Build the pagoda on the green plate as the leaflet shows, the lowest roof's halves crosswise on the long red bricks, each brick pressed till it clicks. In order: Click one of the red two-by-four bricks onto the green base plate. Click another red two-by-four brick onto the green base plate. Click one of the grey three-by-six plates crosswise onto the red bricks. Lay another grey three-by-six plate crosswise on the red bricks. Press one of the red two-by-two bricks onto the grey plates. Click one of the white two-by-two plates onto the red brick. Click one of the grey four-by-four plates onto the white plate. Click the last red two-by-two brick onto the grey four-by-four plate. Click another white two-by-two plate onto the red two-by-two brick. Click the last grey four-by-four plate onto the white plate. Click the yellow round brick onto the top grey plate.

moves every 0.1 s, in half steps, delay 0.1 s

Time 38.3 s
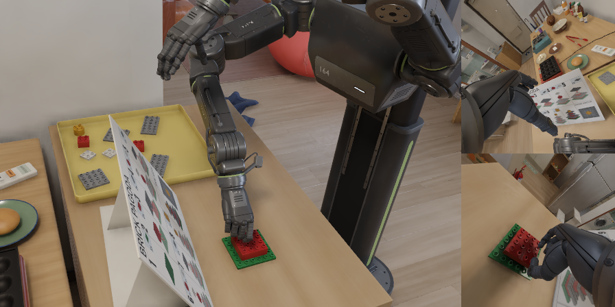C536 R519697443499600502530503405012t514522591i514557591m505536562r492534555l482533550e494629532 L484605462500600500579500561081t513510603i518411604m503410605r489410602l476412586e575558451

R445496609500546500500
R445498609500548500500
R445498609500548500500e479504613
R445498609500548500500
R445498609500548500500
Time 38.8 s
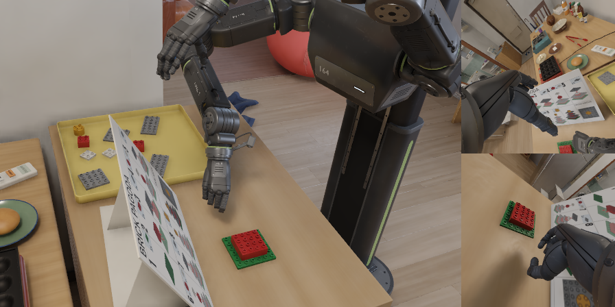C536 R507696465500600502497502400012t514522591i514556591m505536562r492534555l482533550e486629556 L484605462500600500579500561081t513510603i518411604m503410605r489410602l476412586e575558451

R445498609500548500500
R445498609500546500500
R445496609501546502500
R444496607503546501500e514486599
R444498607503548501500e518482592
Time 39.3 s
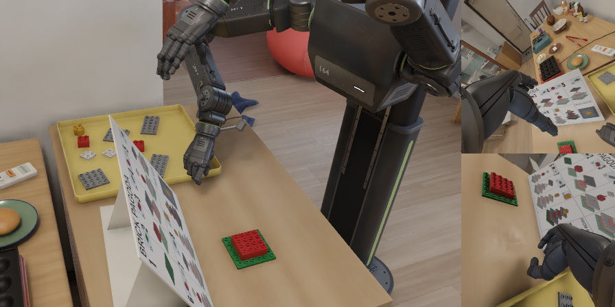C536 R495695489500600501463501407012t514522591i514556591m505536562r492534555l482533550e487629580 L484605463500600500579500561081t513510603i518411604m503410605r489410602l476412586e575558451

R444498607500548500500e522478586
R445498609500548500500
R445496609500546500500
R445496609501546502500
R444496607501548502500
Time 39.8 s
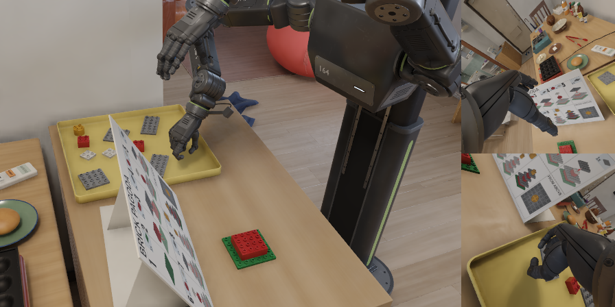C536 R483695512501600500433501426012t514522591i514556591m505536562r492534555l482533550e492625600 L484605462500600500579500561081t513510603i518411604m503410605r489410602l476412586e575558451

R446496606501548502500
R446496606501548502500
R444496607501546502500
R445496609501548502500
R445496609500548500500
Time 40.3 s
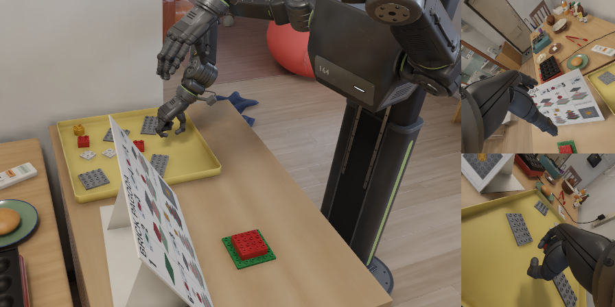C536 R471695535500600500412500453012t514522591i514556591m505536562r492534555l482533550e500619614 L484605462500600500579500561081t513510603i518411604m503410605r489410602l476412586e575558451

R446496606500548500500
R447498603501546502500
R453500595501546502500
R463508576503540501500
R475518552503534501500
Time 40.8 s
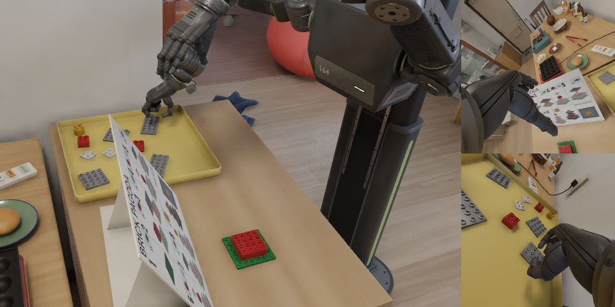C536 R459694557500600500401500486012t514522591i514556591m505536562r492534555l482533550e506614623 L484605462500600500579500561081t513510603i518411604m503410605r489410602l476412586e575558451

R487520528501522502500
R494518513
R501512502
hold
hold
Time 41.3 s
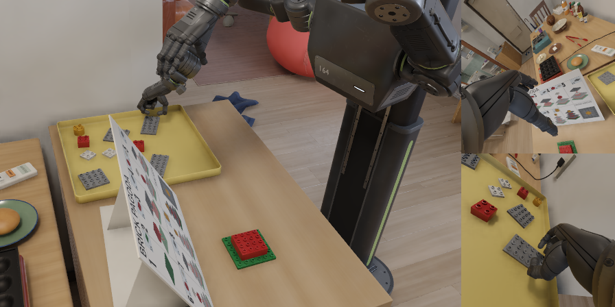C536 R455698564500600500400500502012t514522591i514556591m505536562r492534555l482533550e506614622 L484606462500600500579500561081t513510603i518411604m503410605r489410602l476412586e575558451

hold
hold
hold
hold
R504496499
hold
hold
R502498499
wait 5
R499516498
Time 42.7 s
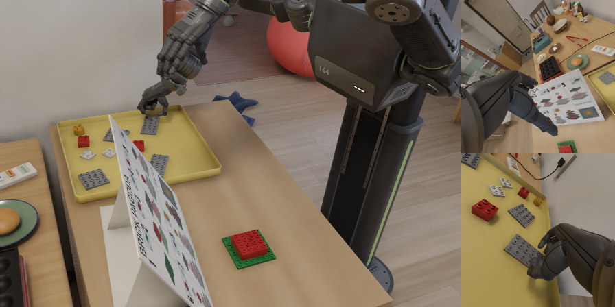C536 R455698564499600500400499502012t514522591i514556591m505536562r492534555l482533550e506614622 L484605462500600500579500561081t513510603i518411604m503410605r489410602l476412586e575558451

R499534496501498497500
R499542498
R499536498
R502526499
R502516499
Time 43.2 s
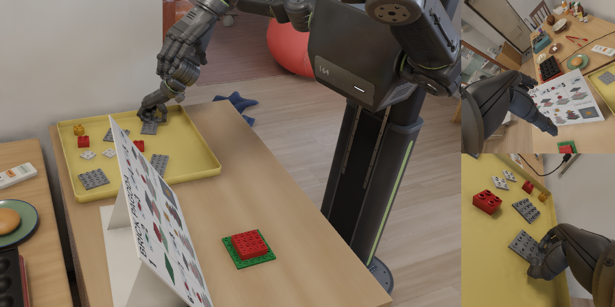C536 R455705563501600501400501501012t514522591i514556591m505536562r492534555l482533550e504617620 L484606462500600500579500561081t513510603i518411604m503410605r489410602l476412586e575558451

hold
R503502501
hold
Rt500502499i500498500
Rt500505500i500496501
hold
Ri500496501
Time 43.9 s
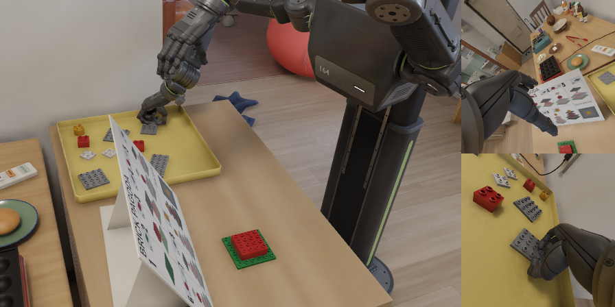C536 R455707563501600500400501501009t514524591i515555591m505536562r492534555l482533550e504618619 L484605462500600500579500561081t513510603i518411604m503410605r489410602l476412586e575558451

Rt500498499i500495500
Rt500500498i500498499
R502502499m500500498r500500498l500500499
Rt500503499i500498499m500500497l500500498
Rr500500497
Rm500500497l501500498
Rr499500498l500501498
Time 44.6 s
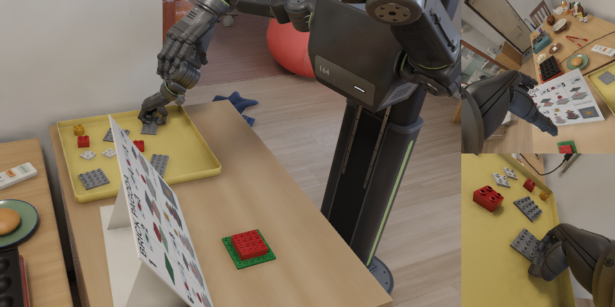C536 R455707563501600501400501501007t514524590i515552591m505537560r492534553l482533548e504618619 L484605463500600500579500561081t513510603i518411604m503410605r489410602l476412586e575558451

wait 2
R502492499
R502478499500498500500
R503456497500492500500
R508440488498482501500
R527446460498470501500
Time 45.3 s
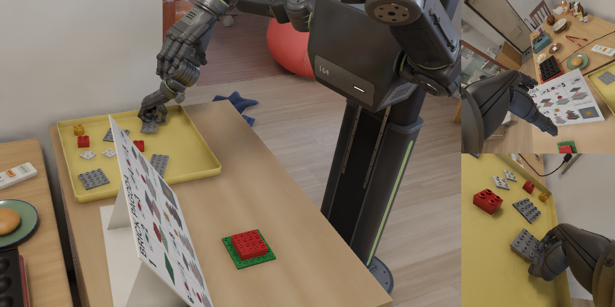C536 R455704563501600501400501500007t514524591i515551592m505537558r491534551l482534546e504617620 L484606462500600500579500561081t513510603i518411604m503410605r489410602l476412586e575558451

R545464427500460500500
R559482401500454500500
R563492390500452500500e470518466
R566494387500452500500
R566494387500452500500
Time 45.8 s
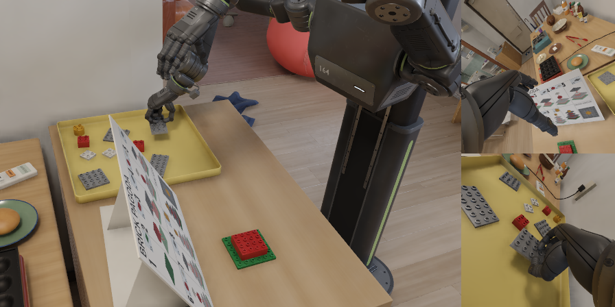C536 R463697549500600501404501472007t514524591i515551592m505537558r491534551l482534546e504616619 L484605462500600500579500561081t513510603i518411604m503410605r489410602l476412586e575558451

R569494388500452500500
R568494386498454501500
R568494386497454499500
R568494386499454498500
R568494386499452498500e464526422
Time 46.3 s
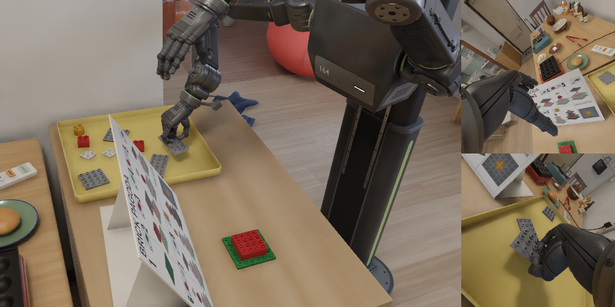C536 R477696525500600501419500441007t514524591i515551592m505537558r491534551l482534546e496622608 L484605462500600500579500561081t513510603i518411604m503410605r489410602l476412586e575558451

R566494387500452500500e466524415
R566494387498452501500e468520410
R566494387498454501500e472518404
R569494388498454501500
R569494388499454498500
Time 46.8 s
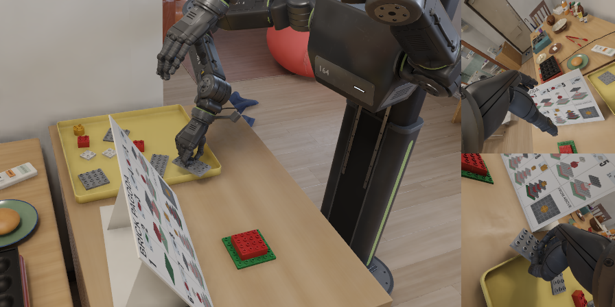C536 R490695500500600501444501417007t514524591i515551592m505537558r491534551l482534546e489628590 L484605462500600500579500561081t513510603i518411604m503410605r489410602l476412586e575558451

R568494386499452498500
R566494387500452500500
R568494386498452501500e497498384
R566494387498454501500e502492382
R566494387497454499500e510488379
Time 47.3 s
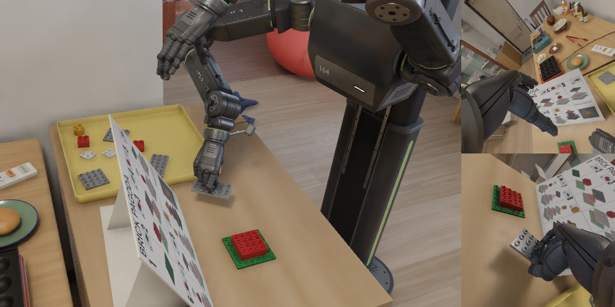C536 R504694476500600501476501403007t514524591i515551592m505537558r491534551l482534546e486630567 L484606462500600500579500561081t513510603i518411604m503410605r489410602l476412586e575558451

R566494387499454498500
R567494389498454501500
R567494389498454501500
R563496395498454501500
R558500405500454500500
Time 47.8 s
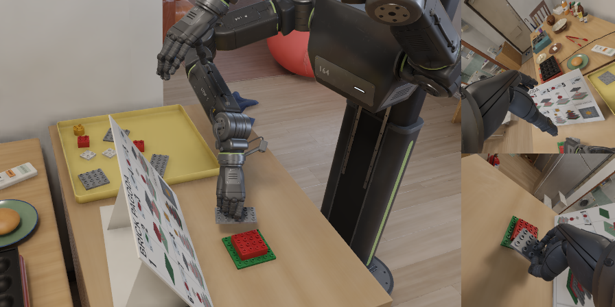C536 R518694452500600501510501401007t514524591i515551592m505537558r491534551l482534546e489627542 L484605462500600500579500561081t513510603i518411604m503410605r489410602l476412586e575558451

R544508425497460499500
R532518449497466499500
R517522472
R508520488498490501500
hold
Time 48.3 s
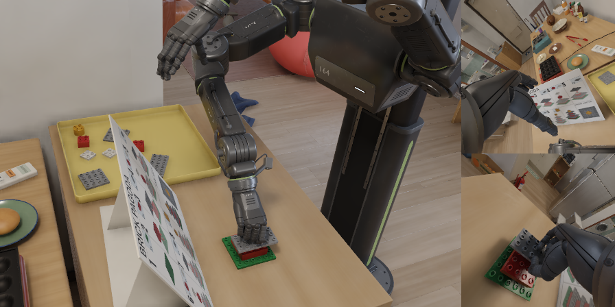C536 R526696437500600501537501407007t514524591i515551592m505537558r491534551l482534546e498629526 L484605462500600500579500561081t513510603i518411604m503410605r489410602l476412586e575558451

hold
hold
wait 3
R501500504e500498500
Re500498500
hold
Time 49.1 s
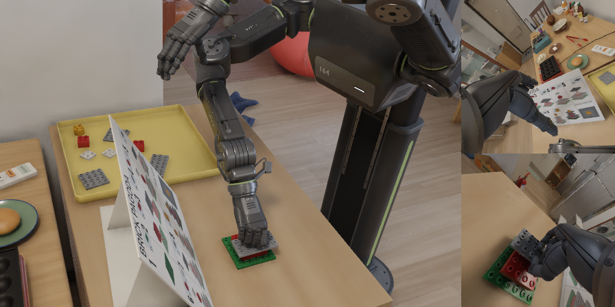C536 R526698436500600500538500408007t514524591i515551592m505537558r491534551l482534546e499630525 L484605462500600500579500561081t513510603i518411604m503410605r489410602l476412586e575558451

R501498502
R501498502
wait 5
R503502501
R503506501
R503508501
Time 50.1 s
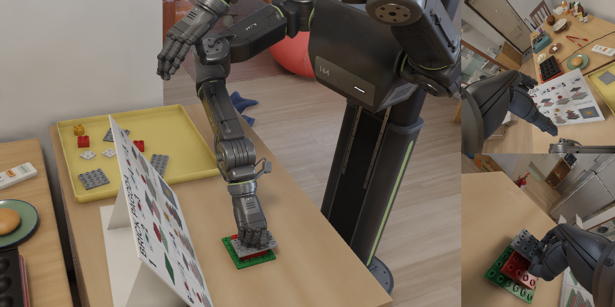C536 R526698436500600500538500408007t514524591i515551592m505537558r491534551l482534546e498629525 L484605462500600500579500561081t513510603i518411604m503410605r489410602l476412586e575558451

R502508499
R501508497
R500510496
R502512499499500498500
R503514501497500499500
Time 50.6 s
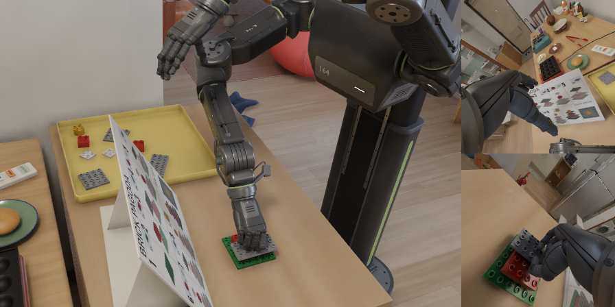C536 R526700436500600500538500408007t514524591i515551591m505537558r491534551l482534546e499631525 L484605462500600500579500561081t513510603i518411604m503410605r489410602l476412586e575558451

R504520505495500498500
R504528505
R504528505
R503526503
hold
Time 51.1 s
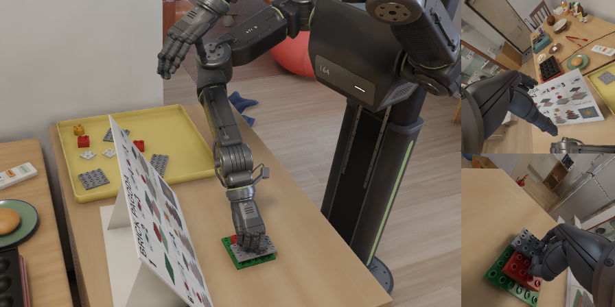C536 R526701436501600497538497408007t514525589i515552590m505537558r491534551l482534546e500633526 L484605463500600500579500561081t513510603i518411604m503410605r489410602l476412586e575558451

hold
hold
R503508503
R503498503
R503496503t501501501i500498501m500500501l501500501
Rt501499501i500502501m500500503r500500502l500500501
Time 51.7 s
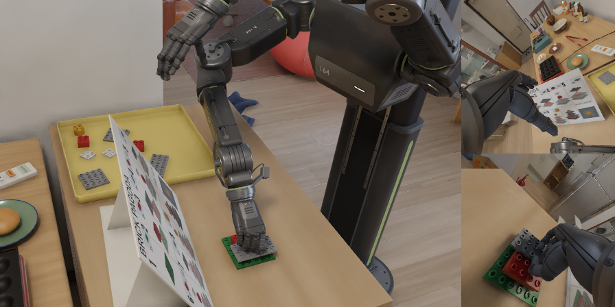C536 R526701436501600498538497408007t514525590i515552591m505537558r491534551l482534546e499633526 L484606462500600500579500561081t513510603i518411604m503410605r489410602l476412586e575559451

Rt500498500i499504500m500500504r500500504l500500502
Rt500498500i499505500m500500504
Rt500498500r500500502
R503498501l500500501
R503490501e499490496
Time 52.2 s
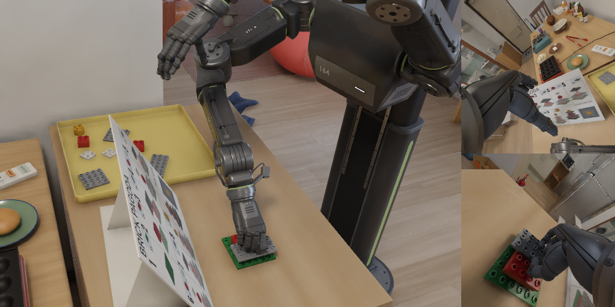C536 R526701436501600498538498408011t514523590i514557591m505536562r491534555l482534548e499633526 L484605462500600500579500561081t513510603i518411604m503410605r489410602l476412586e575558451

R501480504
R494472519500502500500l501500501
R488470541500506500500
R478476571500512500500i500499500
R466486596500516500500l500499500
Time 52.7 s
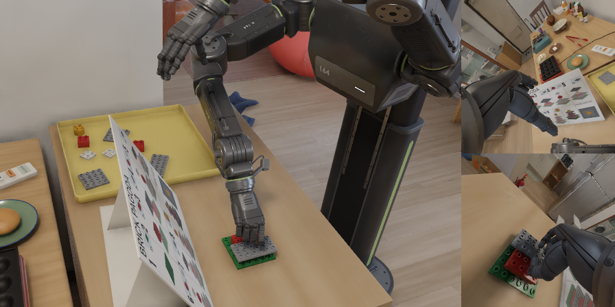C536 R525697440501600498536498407012t514522590i514557591m505536563r491534555l482534550e496629528 L484605462500600500579500561081t513510603i518411604m503410605r489410602l476412586e575558451

R456494615500516500500e449486607
R446496623502516499500l500499500e453482618
R440496625503516501500
R433496624503518501500
R428498621503518501500
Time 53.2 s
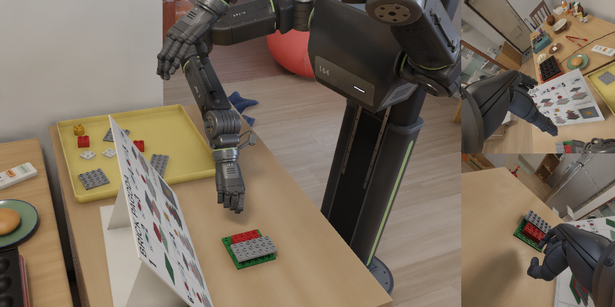C536 R514695464500600497525497403011t514522590i514556591m505536563r491534555l482533550e486626551 L484605462500600500579500561081t513510603i518411604m503410605r489410602l476412586e575558451

R422500617502518499500
R416498611504516499500
R410498607504516499500e502468602
R403498601503518501500e508468593
R400498598503518501500e512468588
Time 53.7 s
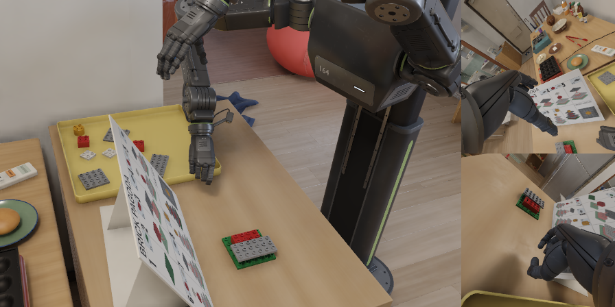C536 R497695488501600499512498401011t514522590i514556591m505536563r491534555l482533550e484622577 L484605463500600500579500561081t513510603i518411604m503410605r489410602l476412586e575558451

R395498591503518501500
R393496585502516499500
R398498575502518499500
R406500563503518501500
R428510547503516501500
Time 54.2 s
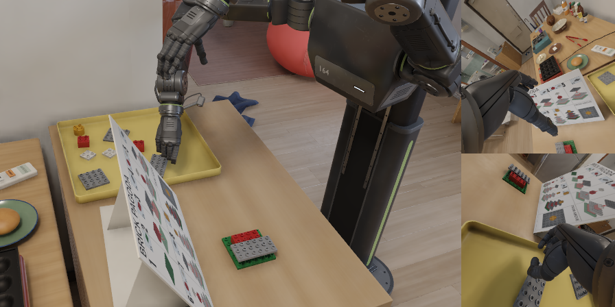C536 R474695507501600499499499400011t514522590i514556591m505536563r491534555l482533550e488617593 L484605463500600500579500561081t513510603i518411604m503410605r489410602l476412586e575558451

R451518529501512502500
R474522516
R489518506
R499512503
hold
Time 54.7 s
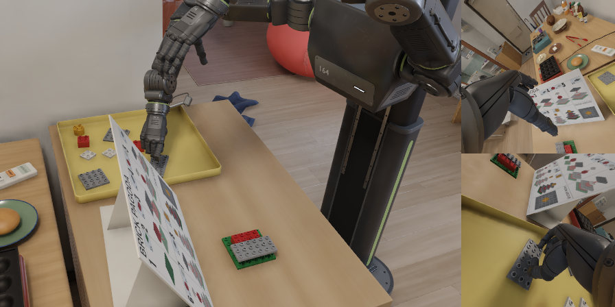C536 R466699512500600500493500400011t514522590i514556591m505536563r491534555l482533550e489618596 L484605462500600500579500561081t513510603i518411604m503410605r489410602l476412586e575558451

hold
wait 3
R504498499
R505498496
hold
hold
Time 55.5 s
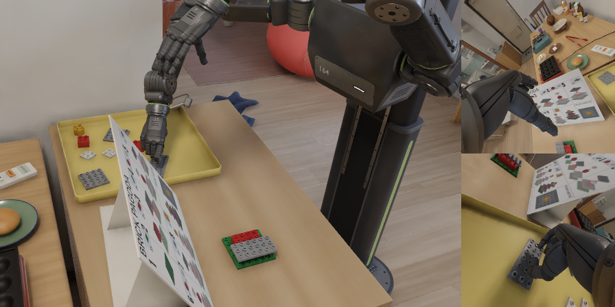C536 R466699512500600500493500400011t514522590i514556591m505536563r491534555l482533550e489619596 L484605462500600500579500561081t513510603i518411604m503410605r489410602l476412586e575558451

hold
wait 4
R503512501
R503526503
R503534503502502499500
R504532500e495510482
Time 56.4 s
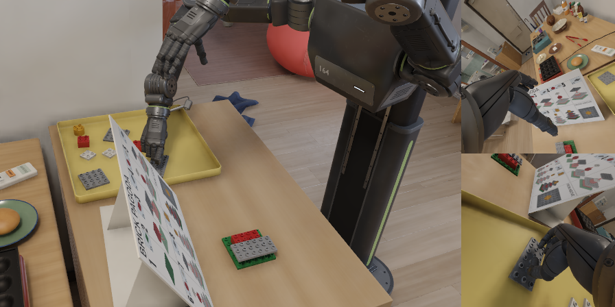C536 R466702512500600500493500400011t514522590i514556591m505536563r491534555l482533550e489620595 L484605462500600500579500561081t513510603i518411604m503410605r489410602l476412586e575558451

R504524499
R504518499
R503510501
hold
hold
